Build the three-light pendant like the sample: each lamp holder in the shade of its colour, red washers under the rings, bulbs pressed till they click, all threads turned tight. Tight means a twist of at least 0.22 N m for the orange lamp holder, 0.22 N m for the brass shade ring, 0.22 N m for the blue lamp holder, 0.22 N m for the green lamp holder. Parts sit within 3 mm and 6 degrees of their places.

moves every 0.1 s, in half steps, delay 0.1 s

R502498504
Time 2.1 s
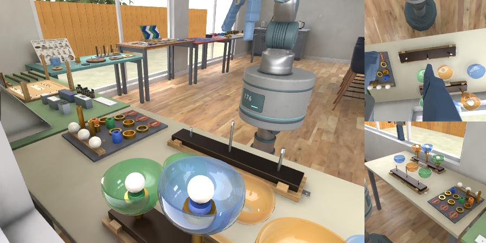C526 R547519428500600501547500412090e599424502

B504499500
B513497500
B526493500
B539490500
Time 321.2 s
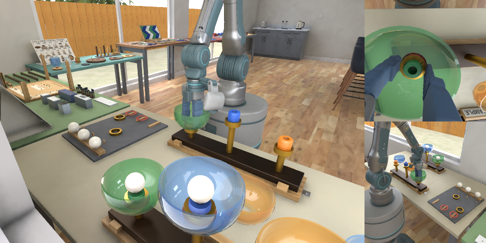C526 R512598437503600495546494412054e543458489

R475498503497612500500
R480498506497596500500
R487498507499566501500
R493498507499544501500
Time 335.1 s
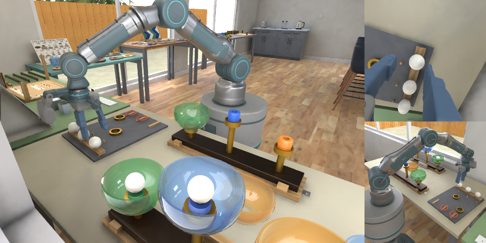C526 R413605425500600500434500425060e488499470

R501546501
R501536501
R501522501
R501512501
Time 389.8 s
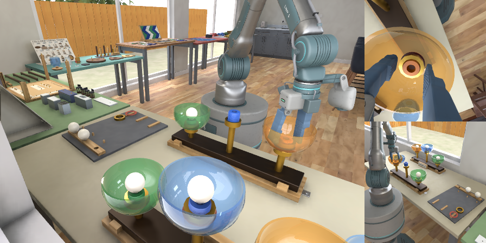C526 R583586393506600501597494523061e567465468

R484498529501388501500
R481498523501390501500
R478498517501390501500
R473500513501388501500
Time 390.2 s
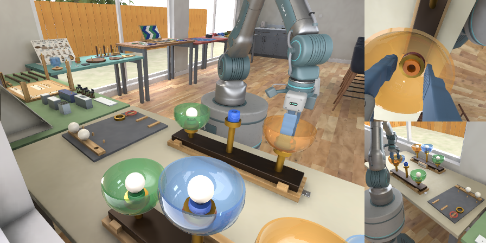C526 R579586398503600506548494588061e566464470

R470500508499388501500
R475502501499400501500
R483502495500420503500
R490502493501448501500
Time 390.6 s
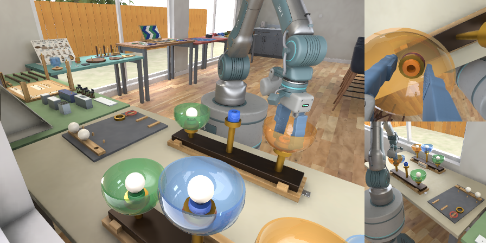C526 R573587398498600506472494596061e565464470

R496500499500478500500
hold
R501498501499500501500
hold
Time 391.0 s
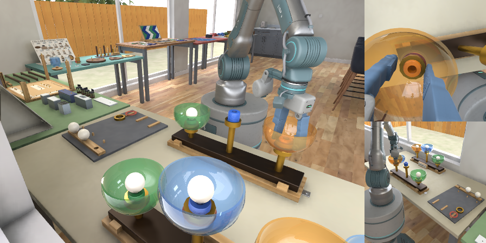C526 R572587398497600506456494590061e565465469

hold
R501498501500500500484
hold
hold
hold
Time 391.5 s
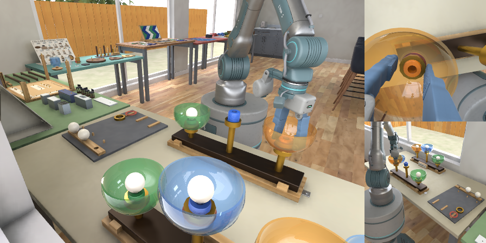C526 R572587397497600506456493590055e565465469

hold
hold
R504498504500516500500
R510498504500540500500
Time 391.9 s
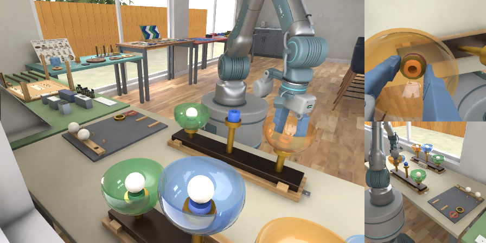C526 R572587397497600506457493590054e565465469

R517498505499566499500
R523498502499592499500
R525498499500608497500
R525498494499612499500
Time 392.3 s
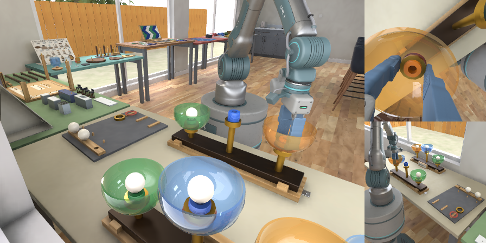C526 R576587398500600507513493599054e566465469

R524498490499612499500
R521498484497612497500
R515498481497612497500
R512498479499612499500
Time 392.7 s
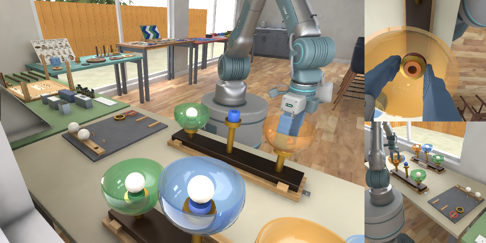C526 R581587395505600504583494556054e567465468

R505498477499612499500
R501498476499612499500
R494498477499612499500
R490498479497612500500
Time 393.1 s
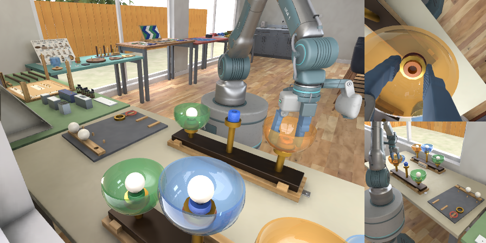C526 R582587389506600499596494474054e567466466

R486498483497610500500
R483498486497612500500
R479498491497612500500
R476498496497612500500
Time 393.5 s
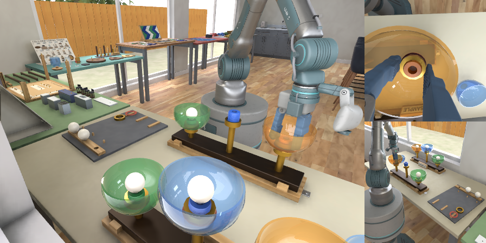C526 R578587385503600495545494411054e567467465

R480498500497594500500
R486498503497566500500
R492498506497544500500
R493498504497538500500
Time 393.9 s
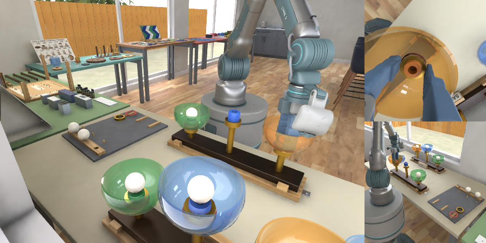C526 R574587384499600494485494401054e566467465

R494498506499538501500
R494498506499536501500
R492498509499554501500
R486498514499584501500
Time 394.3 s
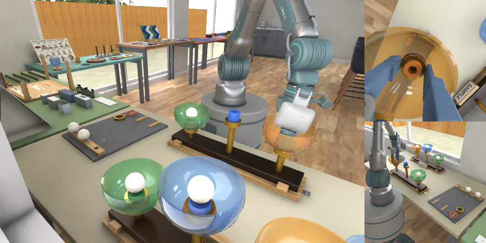C526 R572587385498600495457494410054e565467465

R488498516499584501500
R493498513499554501500
R499498507499528501500
R500498506499520501500
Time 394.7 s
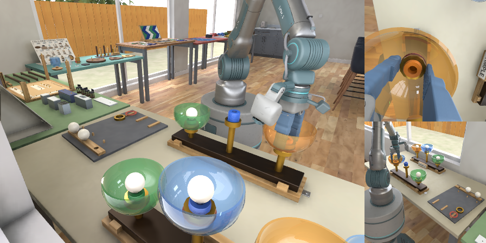C526 R570587387495600497419494442054e565466466

R500498506499520501500
R502498507499520501500
R500498506499516501500
R502498504
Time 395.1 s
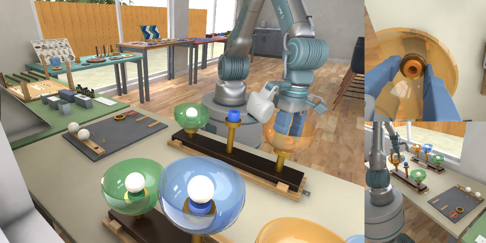C526 R569587388495600497411494455054e565466466

hold
hold
R503498503499500501510
R503498503499500501507
hold
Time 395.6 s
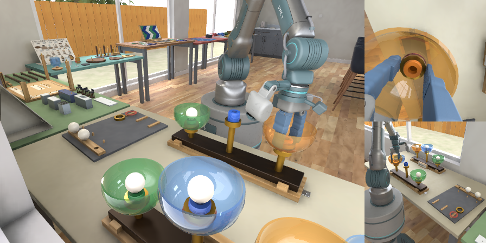C526 R569587388495600497410494457055e565466466

hold
R503496503
R501494501
R503492497500484500500
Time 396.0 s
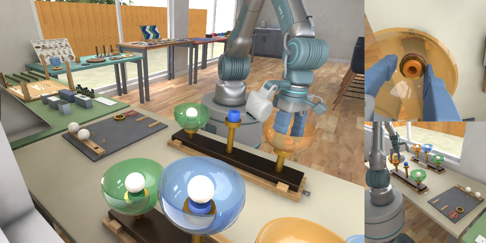C526 R569587388494600497410493457062e565466466

R504490493500460500500
R508492489500432500500
R517496486500406500500
R524498487499392501500
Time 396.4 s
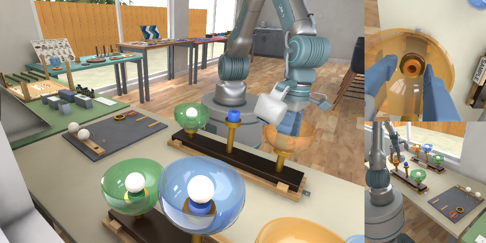C526 R570586386496600495432494427062e565466466

R528498491499388501500
R530496498499388501500
R530496504500388500500
R528496508500388500500
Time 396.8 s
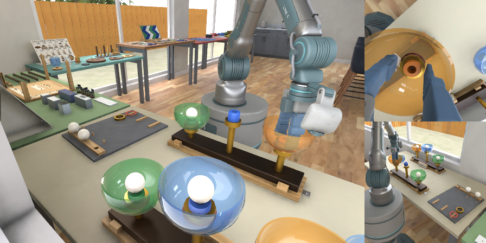C526 R576586384500600493510493401062e566467465

R527498515500388500500
R524498521500388500500
R520496525500388500500
R513498527500388500500
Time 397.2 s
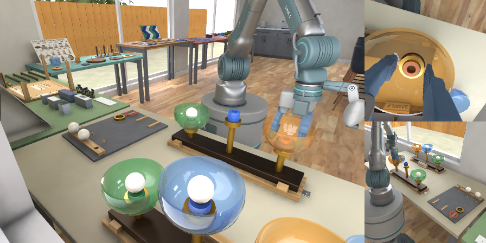C526 R582586387505600496581494442062e567466466

R508498530500390500500
R502498532501390501500
R496496533501388501500
R491498530501388501500
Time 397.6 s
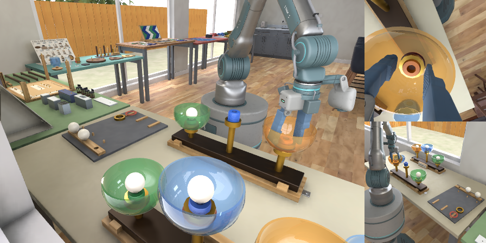C526 R583586393506600501597494522062e567465468

R485498527501388501500
R479498522500388500500
R475498517500388500500
R473500513501388501500
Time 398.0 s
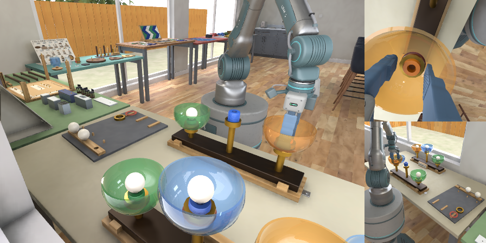C526 R579586398503600505548494588062e566464470

R473500508500388503500
R477502500500400503500
R482502496501420501500
R489502495501448501500
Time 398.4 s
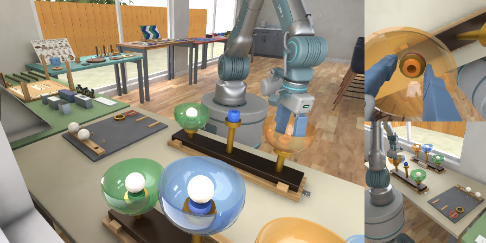C526 R574587398498600506472494596062e565464470

R494500497499478501500
hold
hold
R501498501500502500484
hold
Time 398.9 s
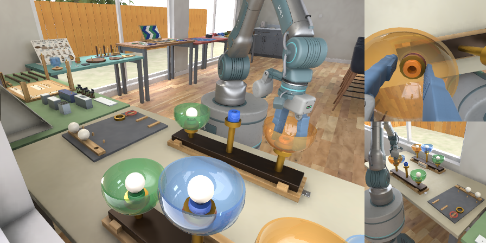C526 R572587398497600506456494590062e565465469

hold
hold
R503498503500504500500
R507498504500526500500
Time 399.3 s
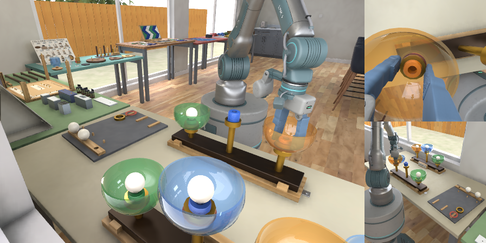C526 R572587397497600506457493590054e565465469

R514498505500554500500
R521500504500582500500
R527500501499600499500
R527500495500610497500
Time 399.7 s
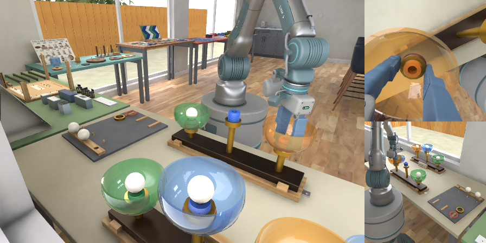C526 R575587398499600506493493600054e566465469

R525500491500612497500
R524500487499612499500
R519500483497612497500
R515498478497612497500
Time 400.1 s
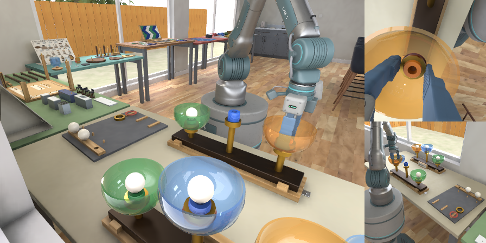C526 R580588396503600505569494572054e567465468

R509500476499612499500
R504498476499612499500
R498498476497612497500
R494500477497612500500
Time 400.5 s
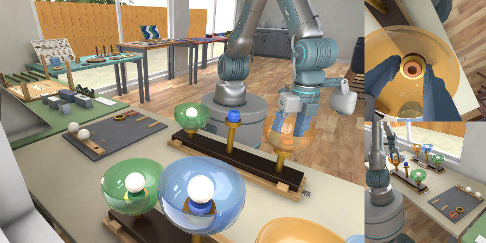C526 R582588391506600501600494495054e567466466

R488498480497612500500
R484498485497612497500
R480498489499612499500
R479498493497612500500
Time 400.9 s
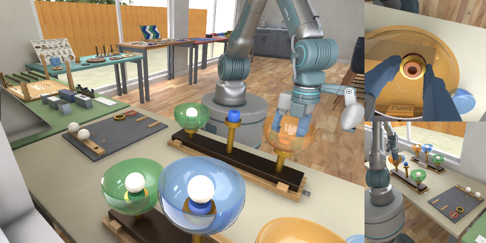C526 R580588386504600496563494422054e567467465

R476498499497612500500
R476498505497612500500
R478498509497612500500
R479498513499612501500
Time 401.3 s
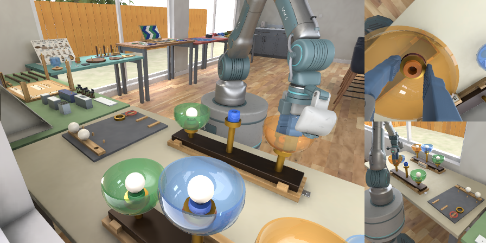C526 R574588384499600494483494402054e566467465

R482498519499610501500
R488498519499592501500
R493498516499568501500
R499498510499538501500
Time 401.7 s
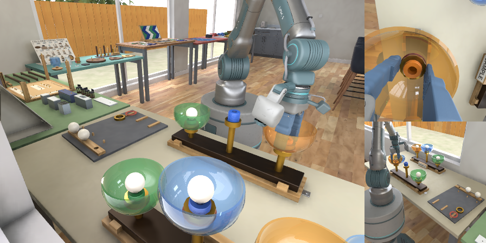C526 R570588387495600497419494442054e565466466

hold
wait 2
R500498503500500500500
hold
hold
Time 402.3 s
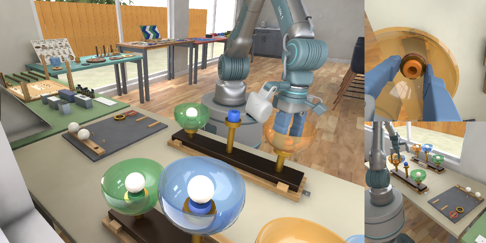C526 R569588388495600497410494457054e565466466

hold
R501498501500500500510
R501498501500500500507
hold
hold
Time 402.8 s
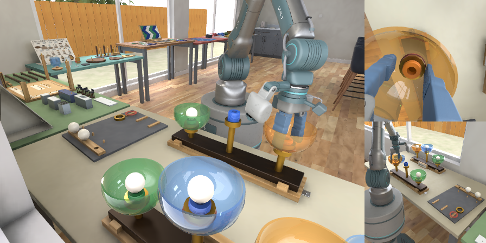C526 R569588388495600497410494457064e565466466

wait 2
R502496504
R500492503499500501500
R503488500499490501500
R504490493499466501500
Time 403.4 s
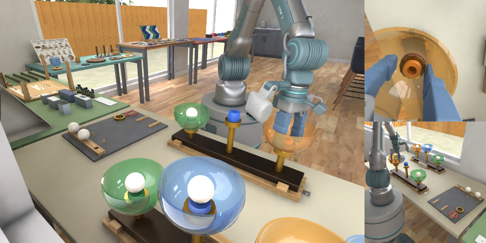C526 R569587388494600497410494456062e565466466

R508492489500438500500
R517494486501412501500
R522496485500396500500
R527498490500388500500
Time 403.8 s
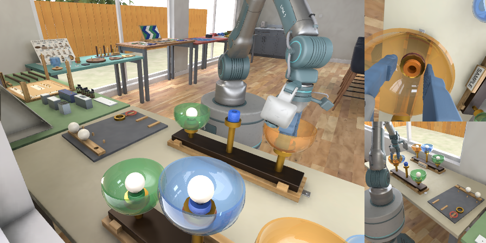C526 R572586385496600495445494417062e565466466

R527498495499388501500
R528496502497388500500
R530496509499388499500
R529496514500388500500
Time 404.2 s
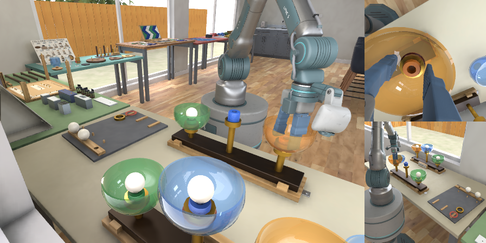C526 R577586384501600493526493404062e566467465

R524498518501388501500
R520498522500388500500
R515498528500388500500
R509498531500388500500
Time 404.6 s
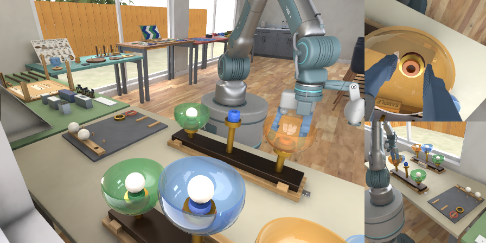C526 R582586387505600497590494456062e567466466

R503498531500388500500
R498498531501388501500
R492498531501388501500
R486498529501388501500
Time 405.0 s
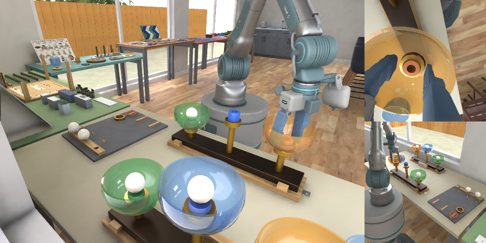C526 R583586394506600502592494538062e567465468

R481496523501388501500
R476498519501390501500
R473500513501390501500
R472500509501388501500
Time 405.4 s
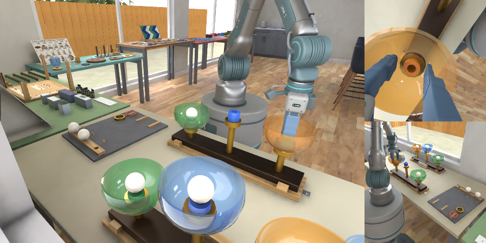C526 R578586398502600506533494594062e566464470

R475502503500396500500
R482504496499416501500
R489502495499442501500
R494500497500472503500
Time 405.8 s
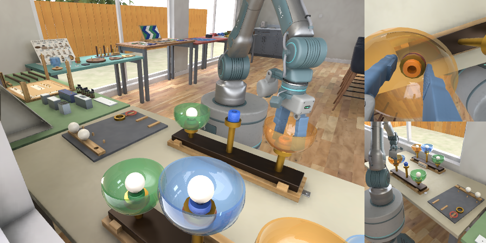C526 R573587398498600506464494593062e565465469

hold
R501498501500500500500
hold
hold
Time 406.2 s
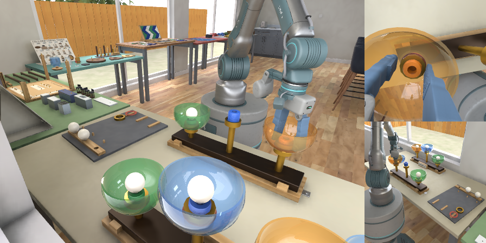C526 R572588398497600506456493590061e565465469

R501498501500500500484
hold
hold
hold
R501498501
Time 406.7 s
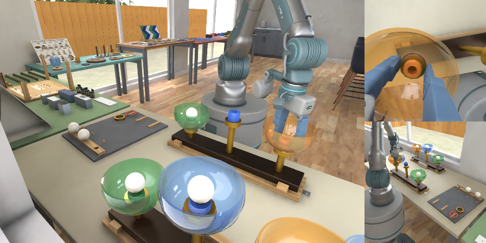C526 R572588397497600506456493590054e565465469

hold
R503498503500510500500
R509498503500534500500
R516498504500560500500
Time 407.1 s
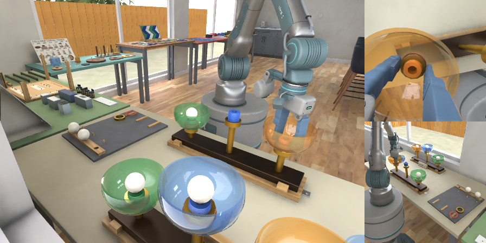C526 R573588398498600506462493592054e565465469

R520498502500584500500
R525498499499602499500
R527498495499608499500
R524498490499608499500
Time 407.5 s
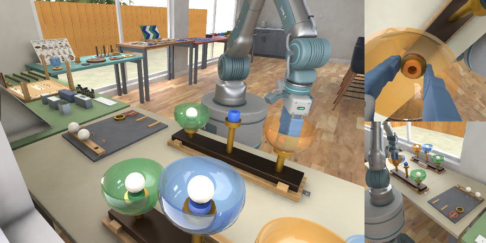C526 R577588398501600507527493596054e566465468

R521498487499608499500
R517498483499608499500
R514498480497608497500
R509498479497608497500
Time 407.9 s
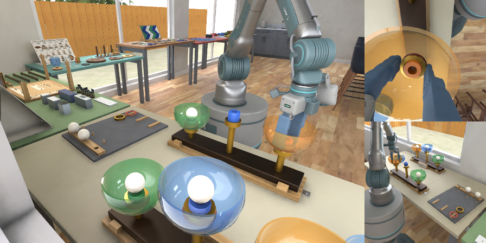C526 R582588394505600504589494546054e567466467

R504498479499608499500
R500498477499608499500
R492498479499608499500
R490498482499608499500
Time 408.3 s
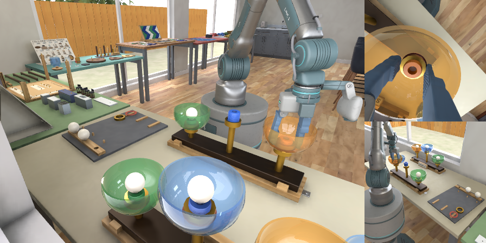C526 R582588389506600498594494467054e567466466

R486498483499608499500
R484498488497600500500
R486498495497580500500
R490498499497560500500
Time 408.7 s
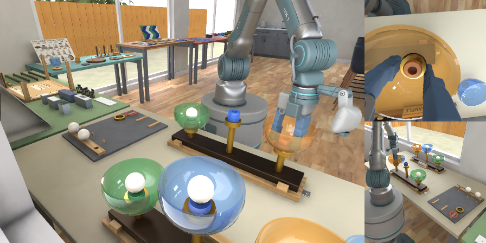C526 R578588385503600495545494411054e567467465

R494498500499540499500
R497498503499524499500
R500498503497512500500
R502498504497508500500
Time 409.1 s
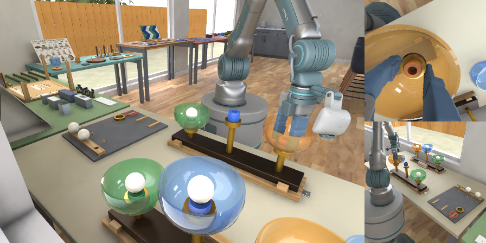C526 R577588384501600494519494402054e566467464

R503498503497506500500
R503498503499506499500
R503498503499506499500
R503498503499506499500
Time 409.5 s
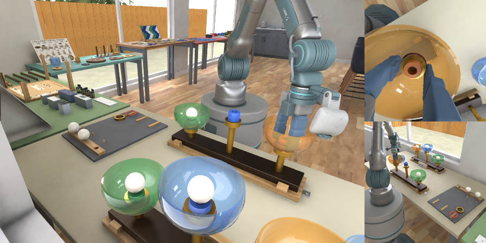C526 R576588384501600494515494401054e566467464

R503498503497506500500
R503498503497506500500
R503498503499504499500
R503498503499504499500
